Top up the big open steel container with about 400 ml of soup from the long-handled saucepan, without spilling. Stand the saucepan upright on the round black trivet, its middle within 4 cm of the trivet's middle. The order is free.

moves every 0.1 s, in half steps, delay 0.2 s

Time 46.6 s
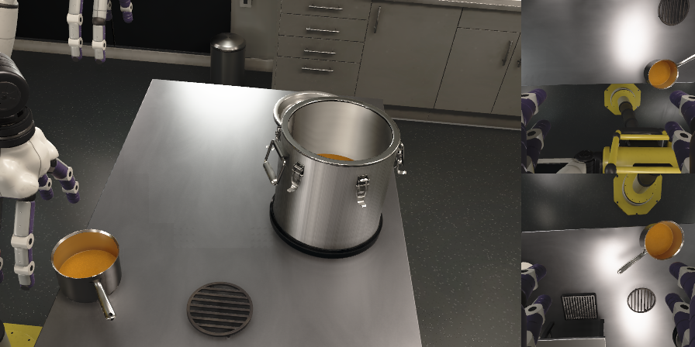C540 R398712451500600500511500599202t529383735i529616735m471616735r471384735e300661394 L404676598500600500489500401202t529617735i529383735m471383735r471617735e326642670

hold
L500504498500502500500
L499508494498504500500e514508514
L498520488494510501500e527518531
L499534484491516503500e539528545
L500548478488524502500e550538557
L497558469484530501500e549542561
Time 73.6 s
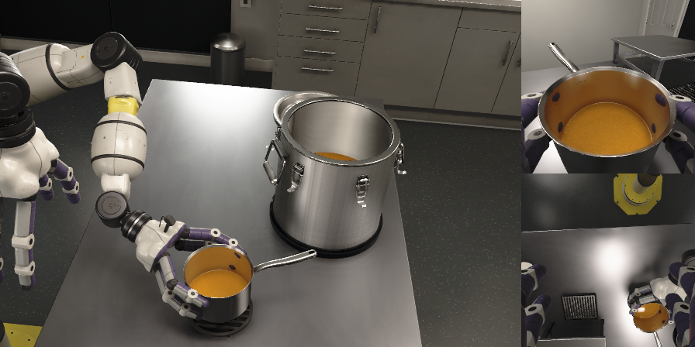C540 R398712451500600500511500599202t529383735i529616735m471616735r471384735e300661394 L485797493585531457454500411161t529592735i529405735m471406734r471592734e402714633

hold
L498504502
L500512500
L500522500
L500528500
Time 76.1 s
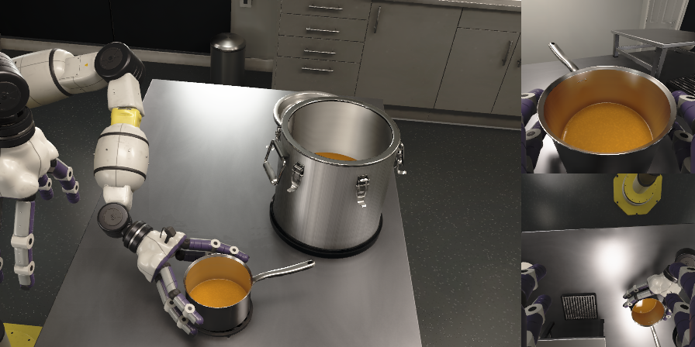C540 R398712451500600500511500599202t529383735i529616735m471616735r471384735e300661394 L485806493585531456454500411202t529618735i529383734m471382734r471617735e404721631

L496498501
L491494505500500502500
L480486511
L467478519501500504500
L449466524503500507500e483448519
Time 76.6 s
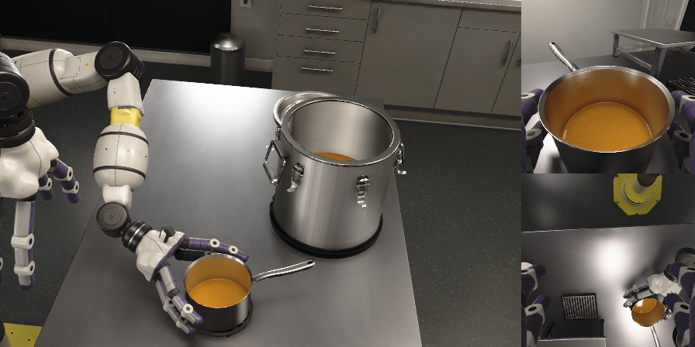C540 R398712451500600500511500599202t529383735i529616735m471616735r471384735e300661394 L484806494584531456454500411202t529617735i529383734m471384734r471617735e404720632

L441450527505500509500e474428524
L437436528508500511500e465416529
L439424529510498516500e456404533
L445416526509498518500e449400530
L450408522509500520500e444400532
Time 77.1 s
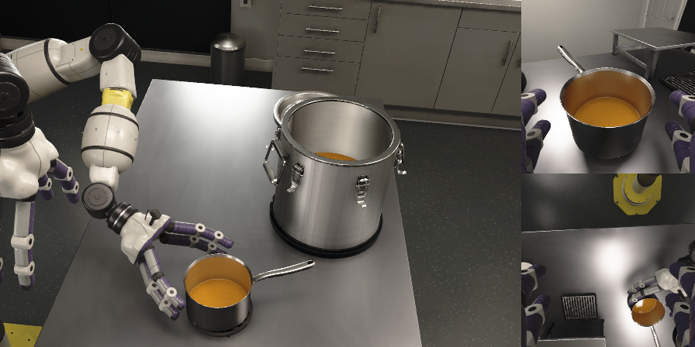C540 R398712451500600500511500599202t529383735i529616735m471616735r471384735e300661394 L472796500583536457454500411202t529617735i529383734m471383734r471617735e400707639

L454412521509500520500e442406531
L458418520507500517500e445420526
L465430517508498515500
L470442511506500511500
L479458507505500509500
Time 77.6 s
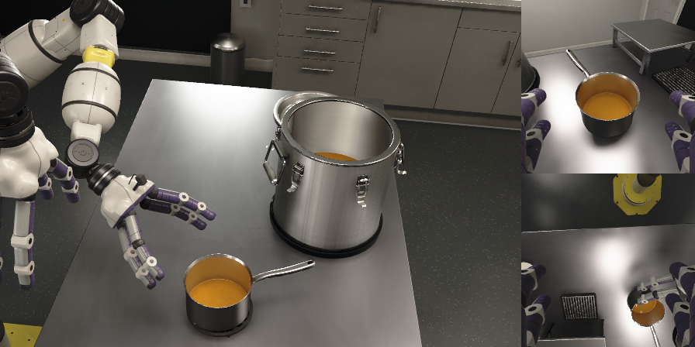C540 R398712451500600500511500599202t529383735i529616735m471616735r471384735e300661394 L458774507576552461454500411202t529617735i529383734m471383734r471617735e384682649

L489474506503500507500
L495484503
hold
hold
hold
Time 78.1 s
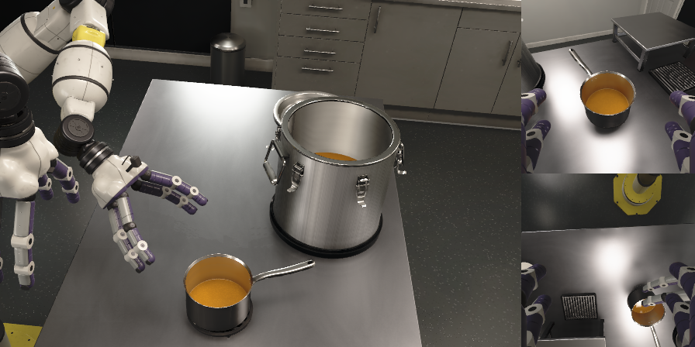C540 R398712451500600500511500599202t529383735i529616735m471616735r471384735e300661394 L454767509573557462454500411202t529617735i529383734m471383734r471617735e381677651

hold
hold
hold
L500502498
hold
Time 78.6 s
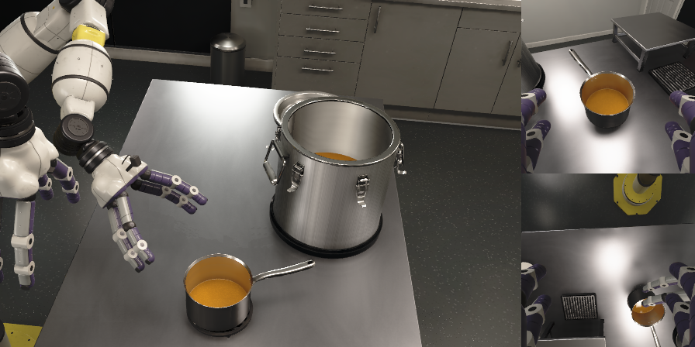C540 R398712451500600500511500599202t529383735i529616735m471616735r471384735e300661394 L454766509573557462454500411202t529617735i529383734m471383734r471617735e381677651

hold
hold
hold
hold
hold
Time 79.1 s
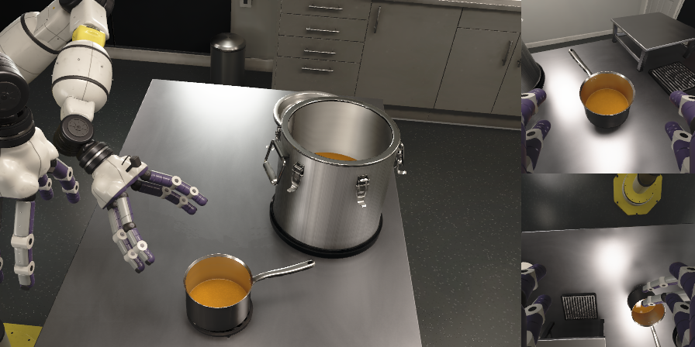C540 R398712451500600500511500599202t529383735i529616735m471616735r471384735e300661394 L454767509573557462454500411202t529617735i529383734m471383734r471617735e381677651

hold
hold
hold
hold
hold
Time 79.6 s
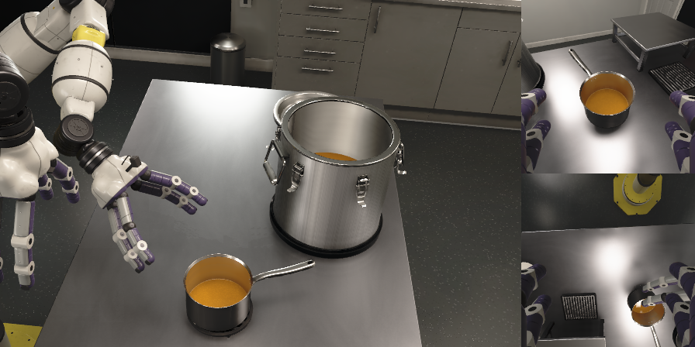C540 R398712451500600500511500599202t529383735i529616735m471616735r471384735e300661394 L454766509573557462454500411202t529617735i529383734m471383734r471617735e381677651

hold
hold
hold
hold
hold
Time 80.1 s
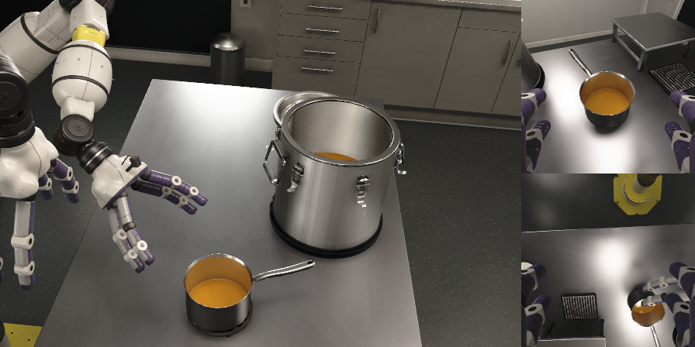C540 R398712451500600500511500599202t529383735i529616735m471616735r471384735e300661394 L454767509573557462454500411202t529617735i529383734m471383734r471617735e381677651

hold
hold
hold
hold
hold
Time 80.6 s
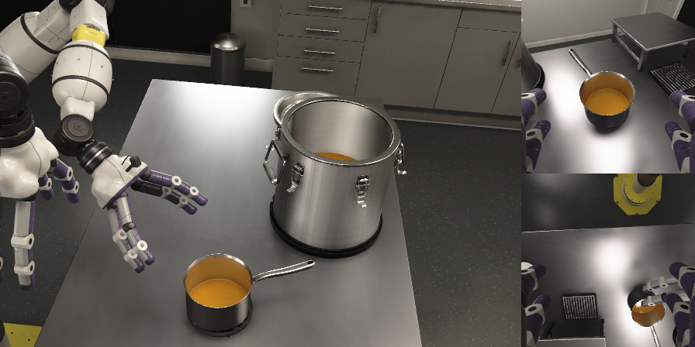C540 R398712451500600500511500599202t529383735i529616735m471616735r471384735e300661394 L454767509573557462454500411202t529617735i529383734m471383734r471617735e381677651

done
